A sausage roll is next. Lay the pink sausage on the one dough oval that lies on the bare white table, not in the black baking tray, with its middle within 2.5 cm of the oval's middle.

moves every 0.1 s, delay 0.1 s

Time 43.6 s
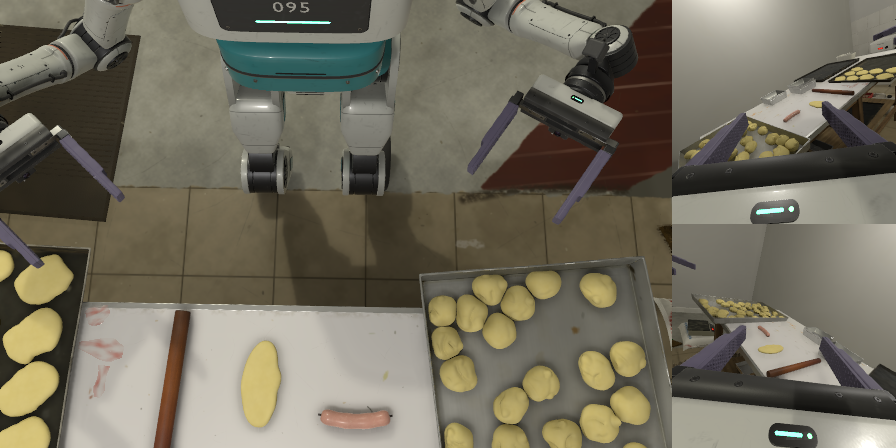C577 R413686292572507431433483428128e394727391 L566688304440507420422518560128e573725411

hold
R506502495501500501500
R516505488502499502500
R526508480503498503500
R534511474505498505500
R538513471506497506500
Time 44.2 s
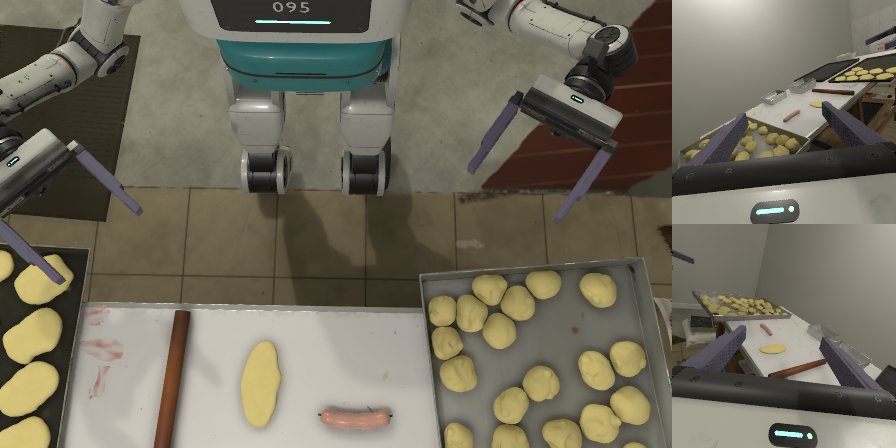C577 R420689287573511432434483427128e393727388 L566688304440507420422518560128e573725411

R538513471507497506500
R538513470507498506500e497495466
R538514471506498506500e502496463
R538514471506497506500e504495462
R538514471506497506500e507493461
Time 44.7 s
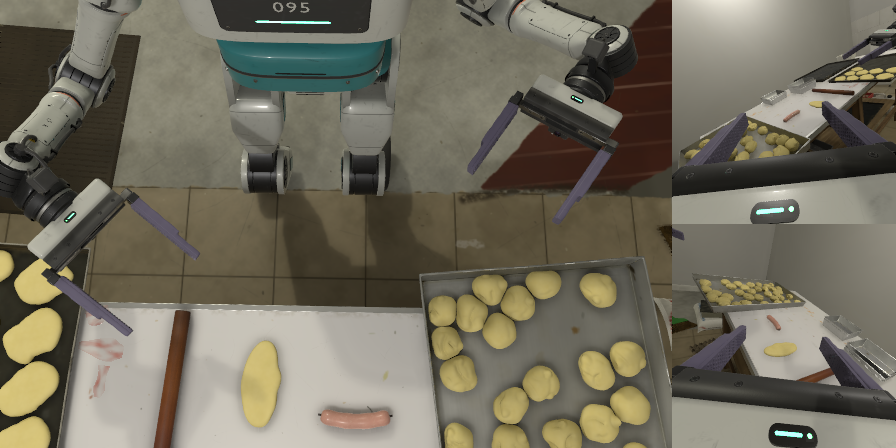C577 R443697269574529440441486421128e390724371 L566688304440507420422518560128e573725411

R538515471506498506500e512492461
R538515471507498506480e516492461
R538515472507497506500e519491461
R538516472506497506460e522489463
R538517472506498506500e524488465
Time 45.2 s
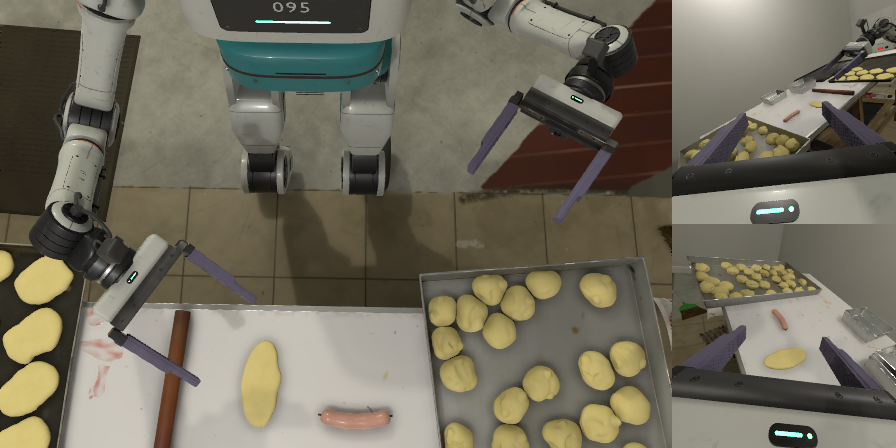C577 R464705253574544448447490416122e397719348 L566688304440507420422518560128e573725411

R537517472506498506460e527486466
R537518472506497505479
R537519473506497505500
R537520473506498506500
R536522474506498506500
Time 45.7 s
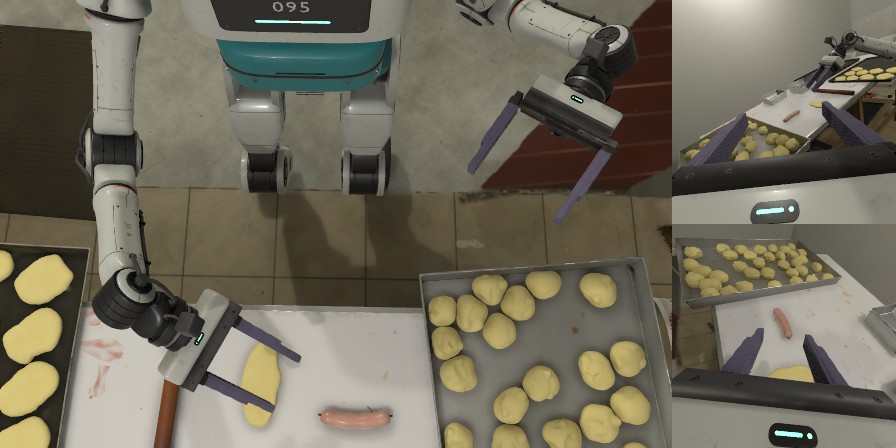C577 R484715237571557459453495412069e411711330 L566688304440507420422518560128e573725411

R533523477506498506500
R529524480506498505500
R523522485504498504500
R515519491503499503500
R508513496
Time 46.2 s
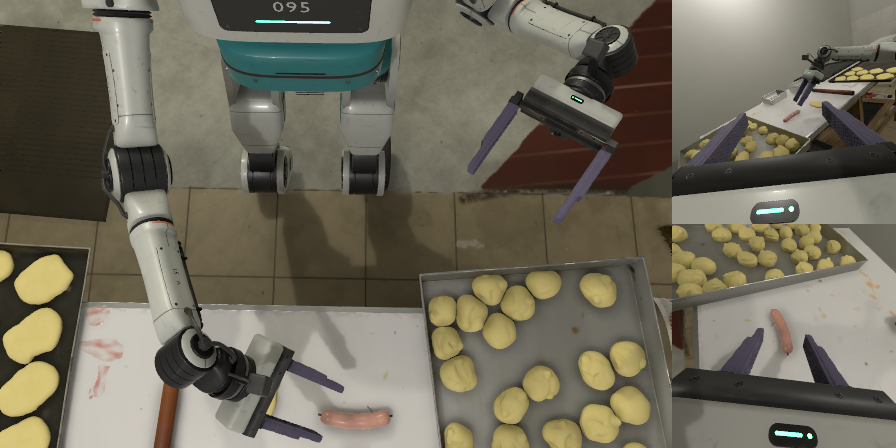C577 R500728226567567468457500410069e428697317 L566688304440507420422518560128e573725411

R503505498500500501500
R501501500
hold
hold
R505505498500500499500
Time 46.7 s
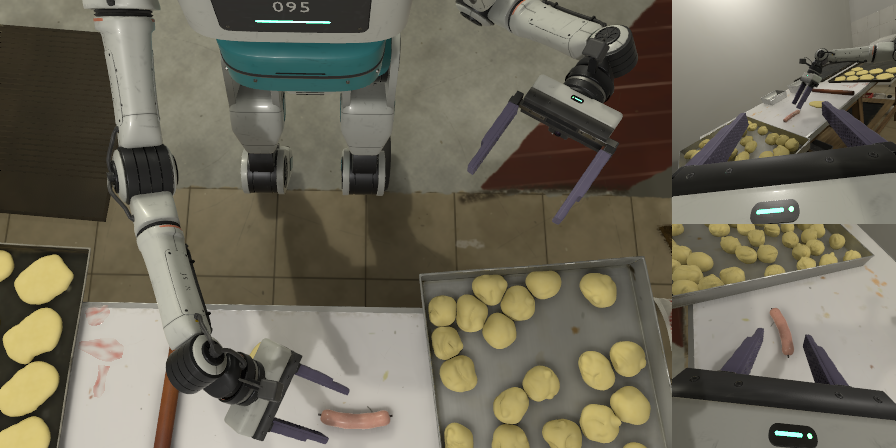C577 R501730225566568469457500410069e431695316 L566688304440507420422518560128e573725411

R513512495499500498500
R518515492499501497500
R518516492499501496500
R515514493
R511511495
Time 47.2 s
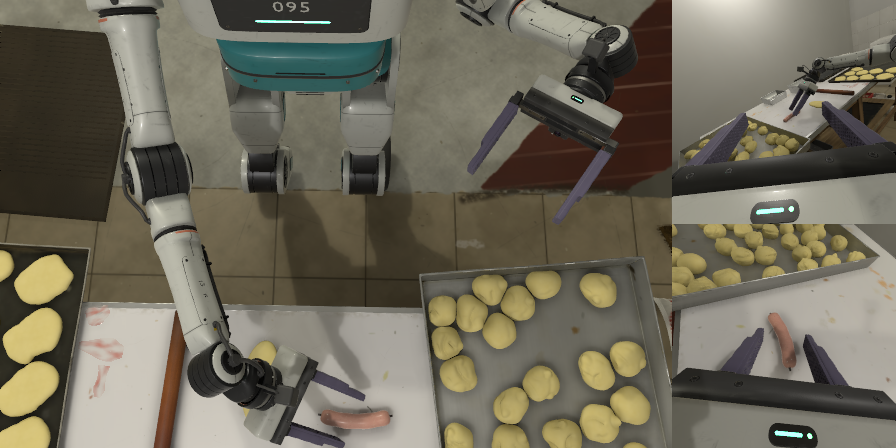C577 R508737222569565468457501410069e437693315 L566688304440507420422518560128e573725411

R508508496
R506506497
R503504498
R501501499
hold
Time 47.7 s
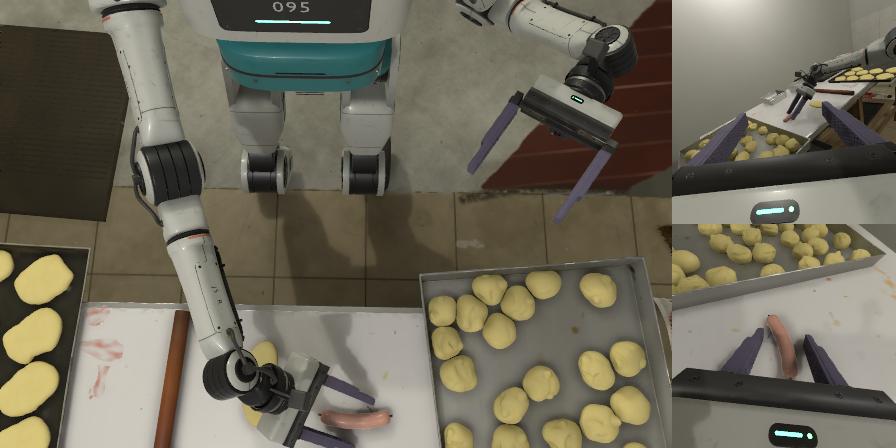C577 R512741221569565467457501410069e443688314 L566688304440507420422518560128e573725411

R499501500500500500460
R500501500500500500460
R500500500500500500460
hold
R500500500500500500466
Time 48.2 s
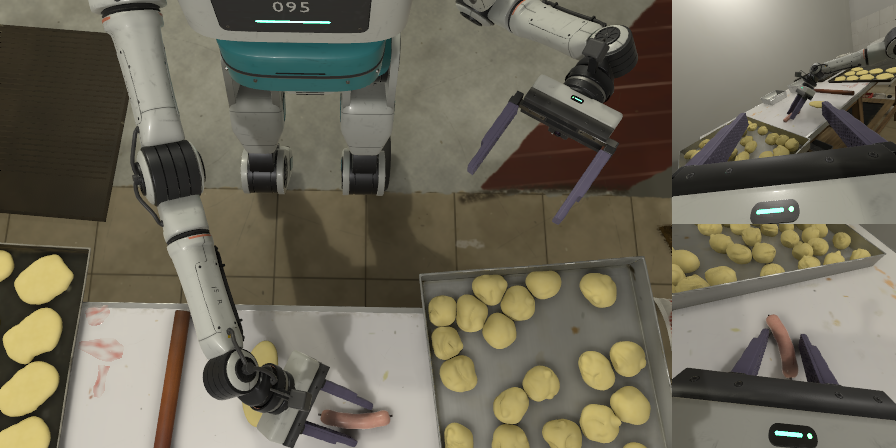C577 R512741221569565467457501410042e443688314 L566688304440507420422518560128e573725411

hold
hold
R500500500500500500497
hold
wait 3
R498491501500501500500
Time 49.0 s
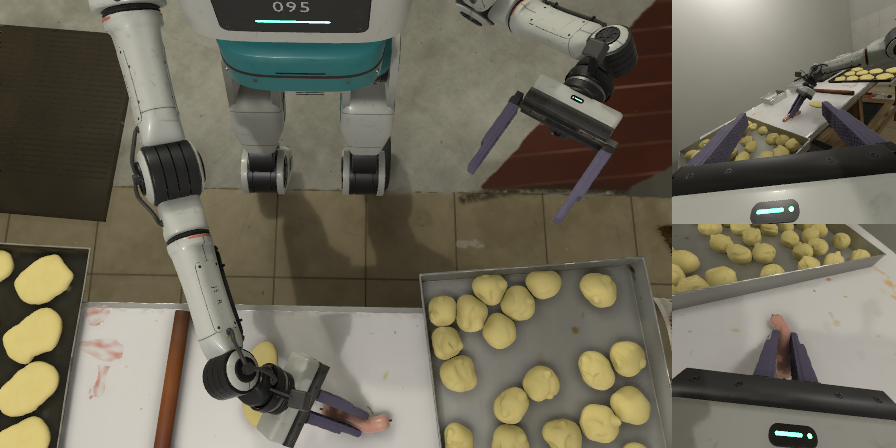C577 R512741221569564467457500410018e443688314 L566688304440507420422518560128e573725411

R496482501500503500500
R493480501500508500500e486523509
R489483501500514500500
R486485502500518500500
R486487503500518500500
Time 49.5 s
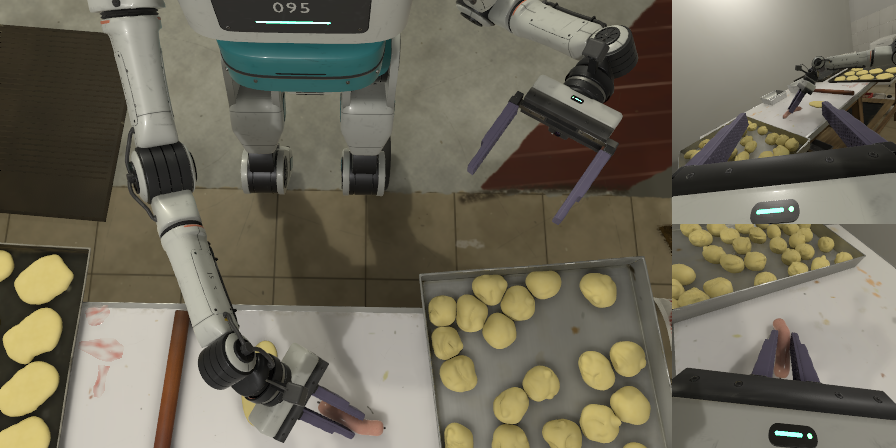C577 R509733221564565459446500416022e436698317 L566688304440507420422518560128e574725411

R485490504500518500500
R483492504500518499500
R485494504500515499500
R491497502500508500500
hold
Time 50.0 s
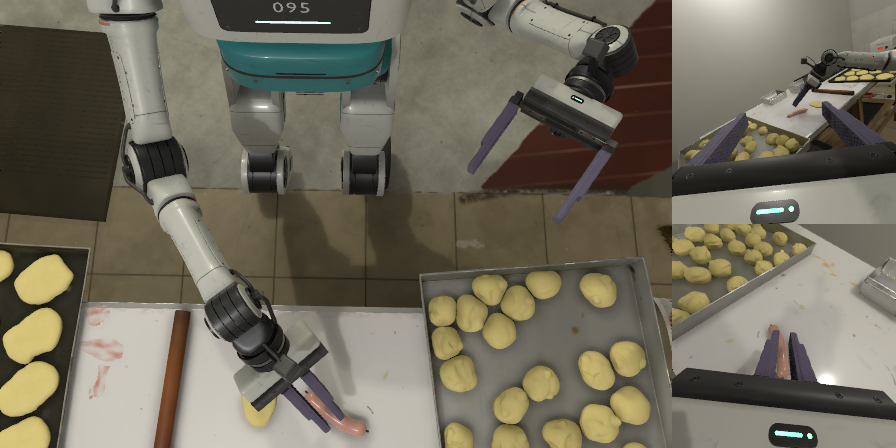C577 R500728223547564440421500438017e431708324 L566688304440507420422518560128e574725411

hold
R501503500501494501540
R502506500501488501540
R502509500501485501540
R502509501502484502535
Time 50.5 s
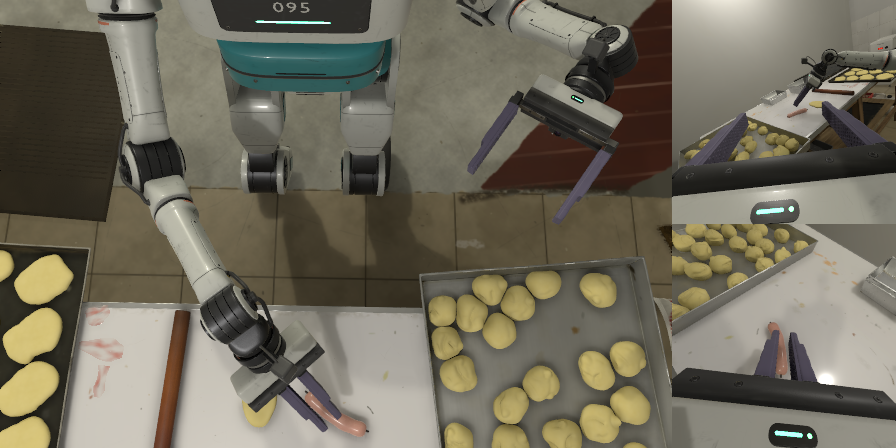C577 R500729223550566444426500433023e429706323 L566688304440507420422518560128e573725411

R502509501502484502500
R503509501501484501500
R503512499501489501500
R503515497
R504515497500499500500
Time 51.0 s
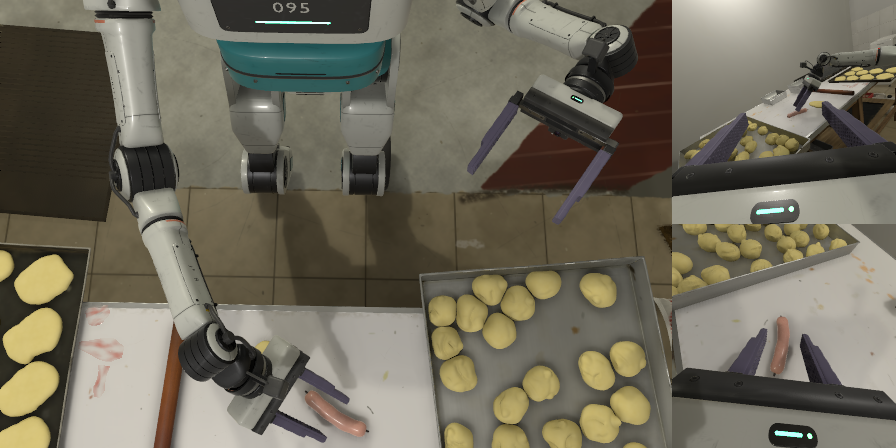C577 R501735223562569461447500415058e430699318 L566688304440507420422518560128e573725411

R504512497
R503509497
R503506498
hold
R500501500
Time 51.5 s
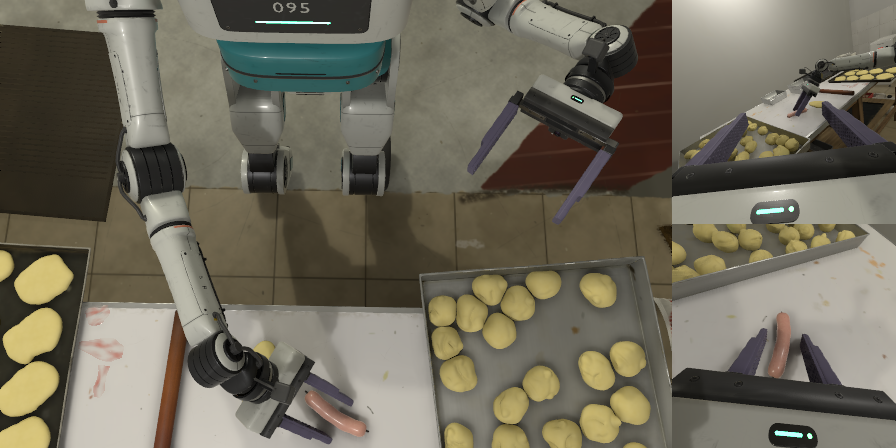C577 R503741222562568462448500415058e433698317 L566688304440507420422518560128e573725411

R500500500500500500460
hold
R500500500
hold
hold
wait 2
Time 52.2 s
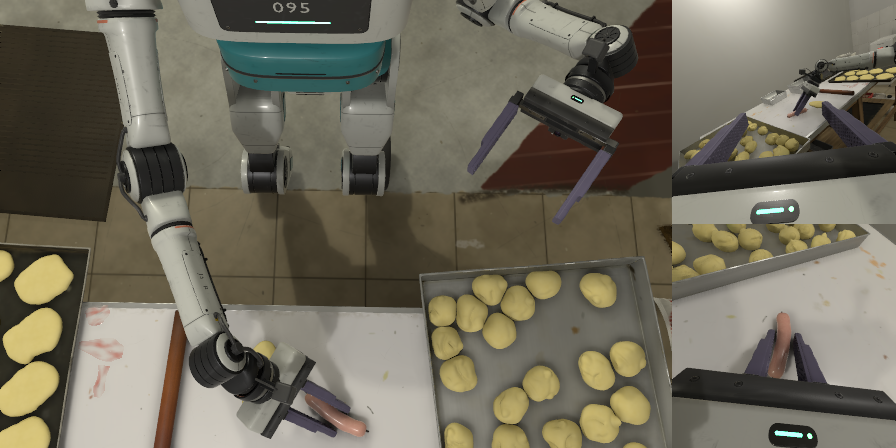C577 R503741222562568462448500415022e433698317 L566688304440507420422518560128e573725411

R500501500500500500497
hold
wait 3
R498491501500501500500
R496482501500504500500
R493479501500510500500
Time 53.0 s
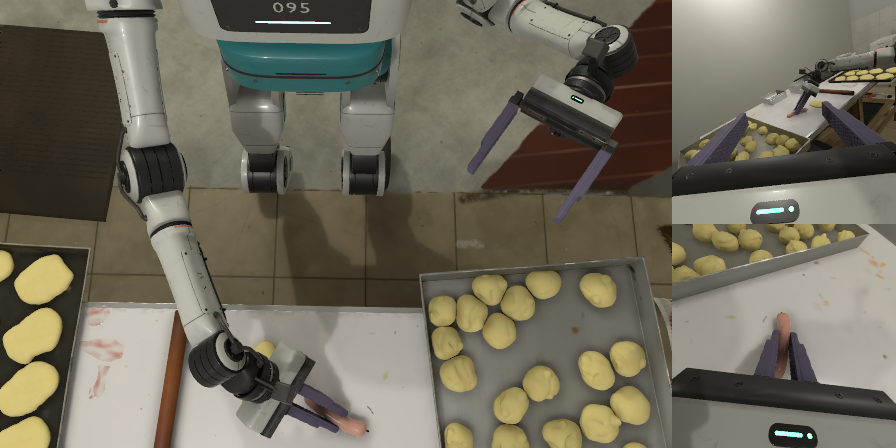C577 R503741222562568462448500415017e432698317 L566688304440507420422518560128e573725411

R489480502500516500500e490515510
R485483504500518500500
R482486505500519500500
R481489506500519500500
R480491506500519500500e491510508
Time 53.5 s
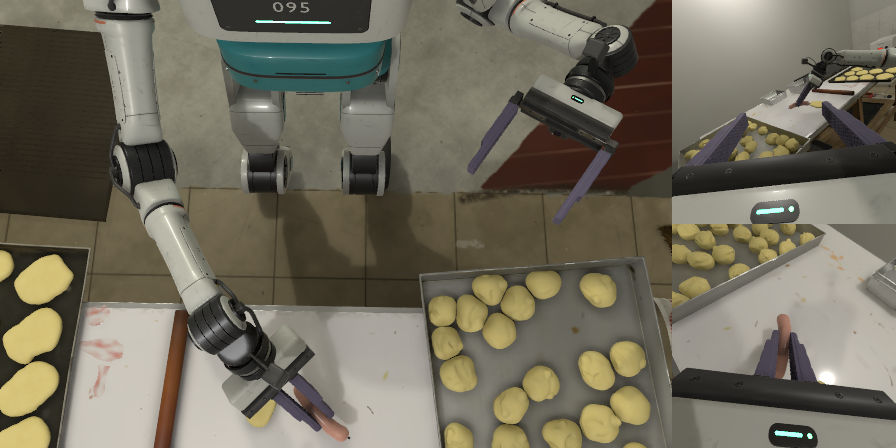C577 R496729224548569446425500433017e427705322 L566688304440507420422518560128e573725411

R478494507500519500500e485505504
R478496508500518500500e481500502
R478498509500518500500e482497500
R477499509501519500500e484495498
R477501509501519500500e484492497
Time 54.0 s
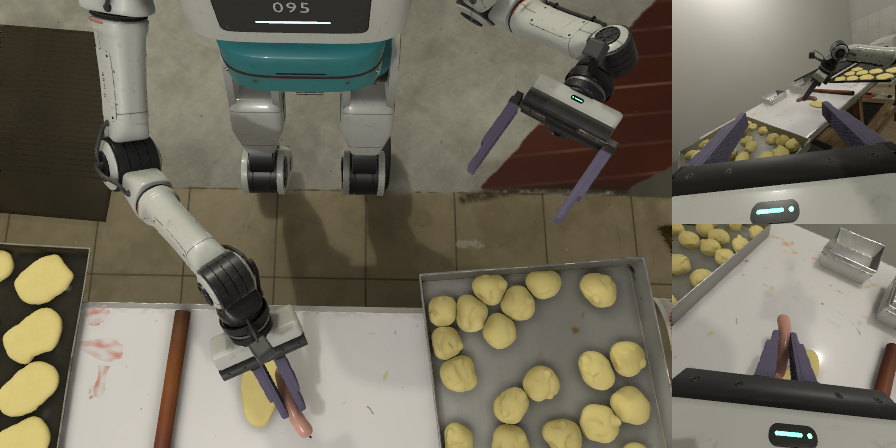C577 R484726228526568432407499464017e418708325 L566688304440507420422518560128e573725411

R477501509500519500500e481485493
R477503509500519500500e480478489
R478506509500518500500e484478489
R483507507500515500500e491482491
R489507504501510500500e497488494
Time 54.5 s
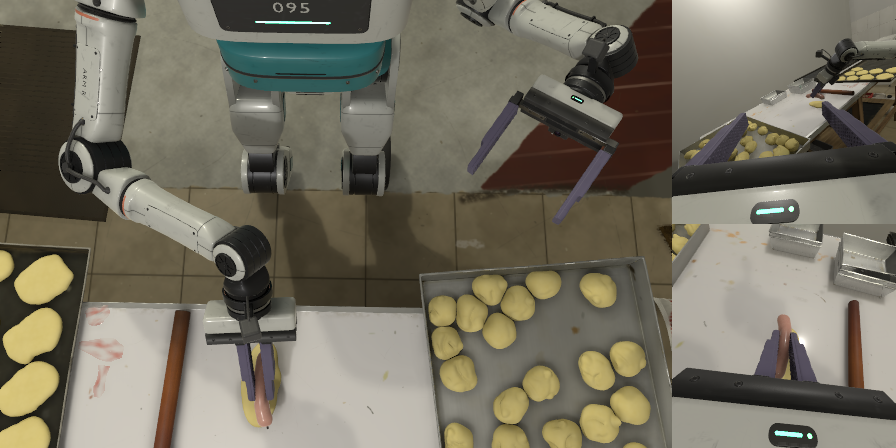C577 R471728234500568427400499499017e409699321 L566688304440507420422518560128e573725411

R495505502501505500500e500494497
hold
hold
hold
hold
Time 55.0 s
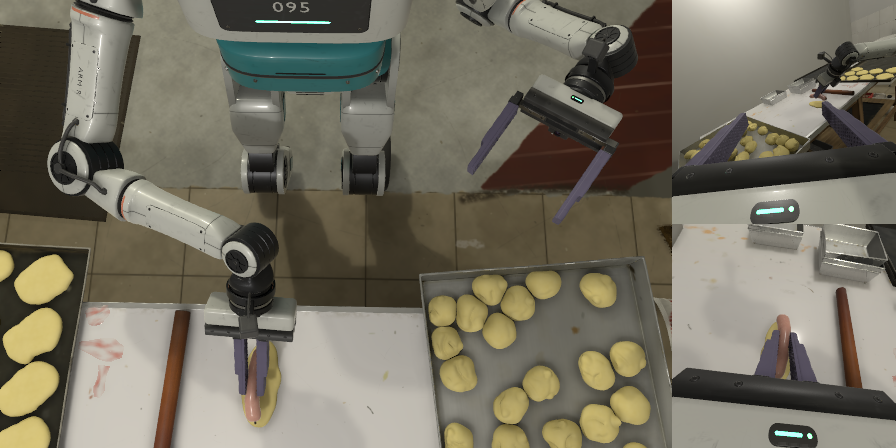C577 R468730235493568427400499509017e408696319 L566688304440507420422518560128e573725411

hold
R501507500500500499500
R501510500e498500500
R500506500
hold
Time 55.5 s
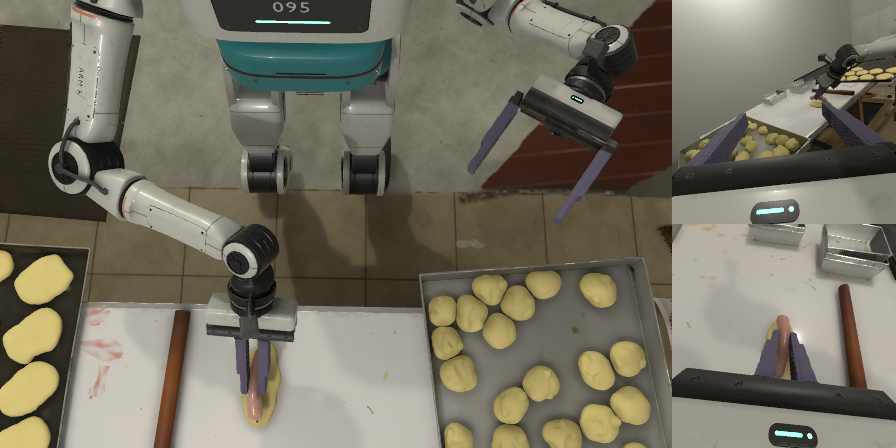C577 R469732235494569428400500508017e408696320 L566688304440507420422518560128e573725411

hold
R500500500
R500503500
R500509500e499500500
R500513500e498499500
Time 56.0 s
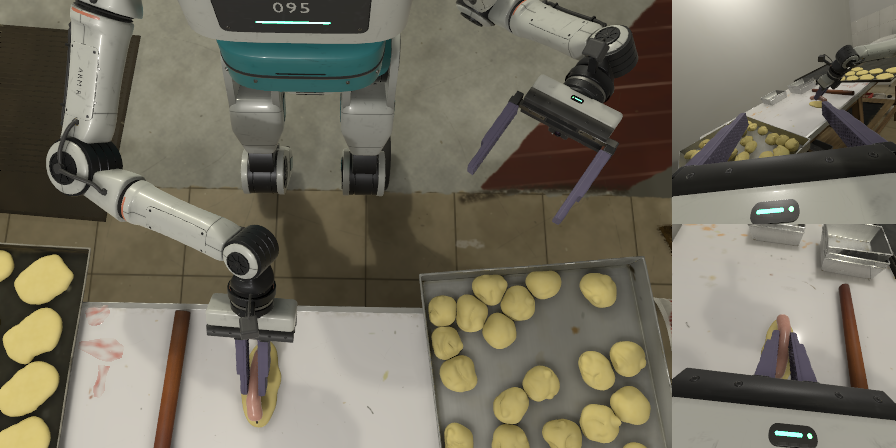C577 R469733235494569427400500508017e408696320 L566688304440507420422518560128e574725411

R500511500e498499500
R499507500e499499500
hold
hold
hold
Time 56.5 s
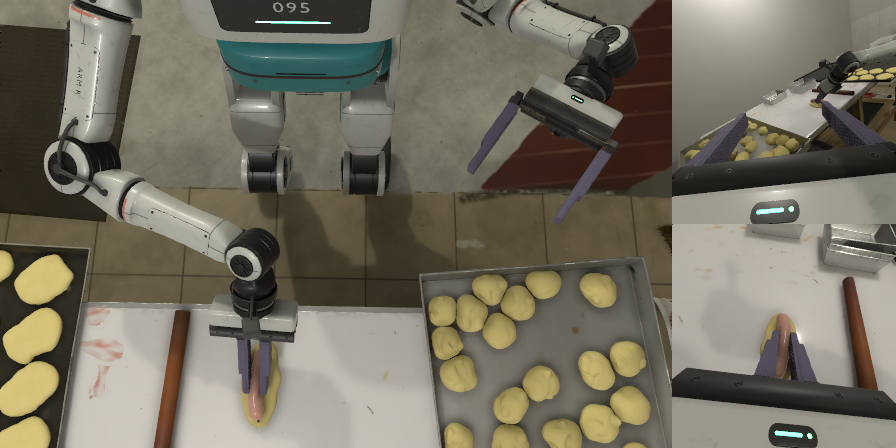C577 R469738235494568427400500508017e407696320 L566688304440507420422518560128e573725411

R500500500500500500531
hold
hold
hold
hold
hold
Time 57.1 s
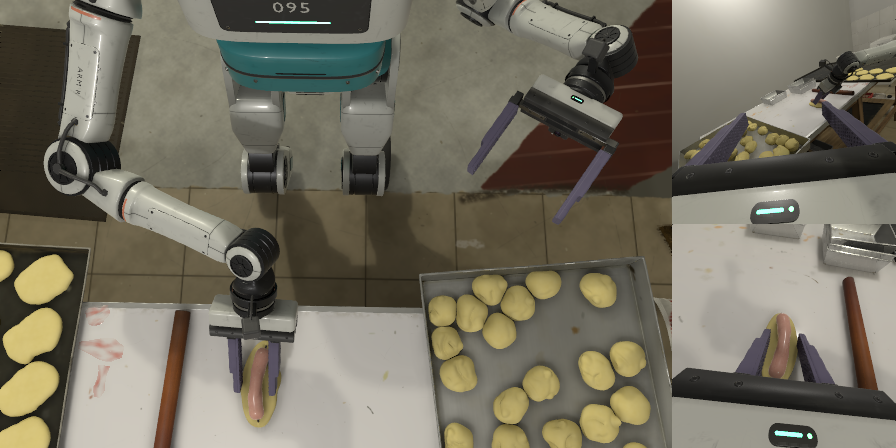C577 R469738235494568427400500508048e407696320 L566688304440507420422518560128e573725411

R500497502
R501488508e495490496
R501478513499500500540e491478491
R501469516498500500500e489469489
R501463518498500500540e490466489
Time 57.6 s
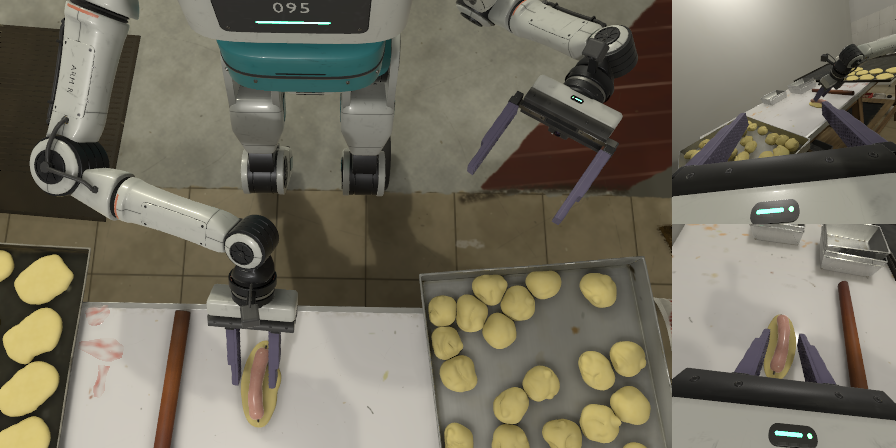C577 R469731239494567426400500508048e404691318 L566688304440507420422518560128e573725411

R501460518497500501540e494473492
R501462515497500501540
R501470510498500500540
R501480506499501500540e500486496
R501491503499501500540e500489497
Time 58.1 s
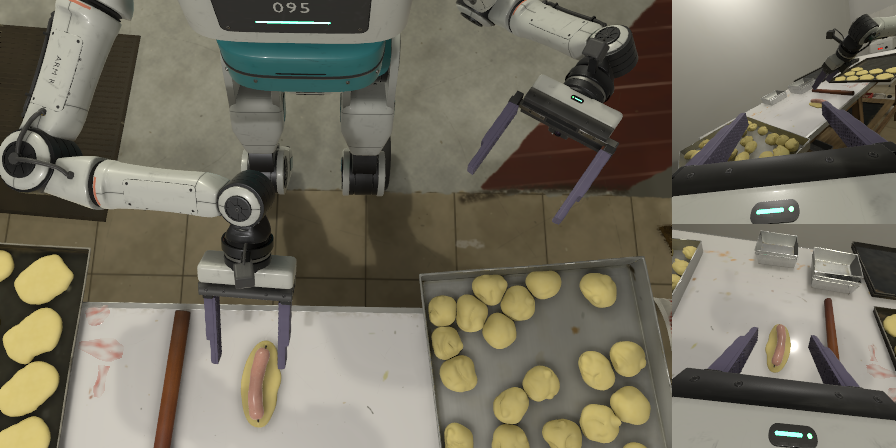C577 R469712247494564423400500508098e401679314 L566688304440507420422518560128e574725411

hold
R500500500
hold
hold
hold
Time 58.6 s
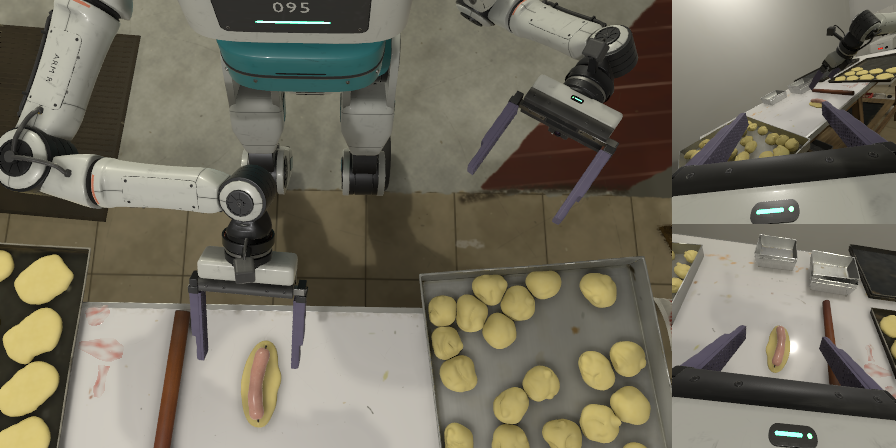C577 R470710247493563423400500509128e401676313 L566688304440507420422518560128e573725411

hold
hold
hold
hold
hold
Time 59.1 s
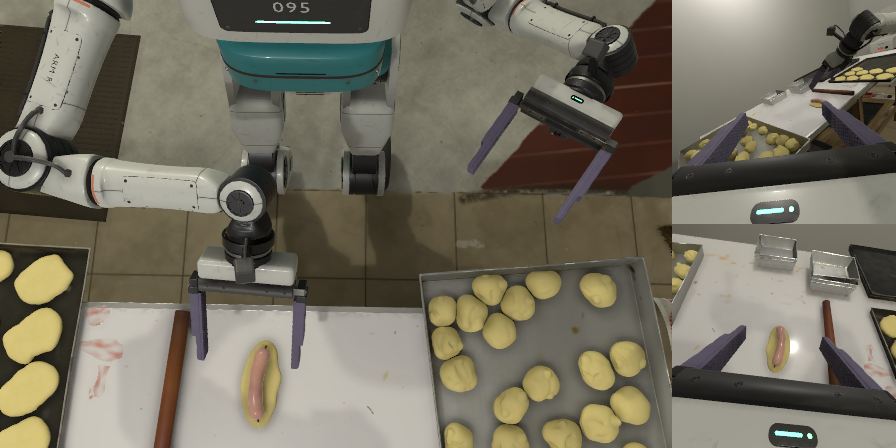C577 R470710247493563423400500509128e401676313 L566688304440507420422518560128e573725411

done
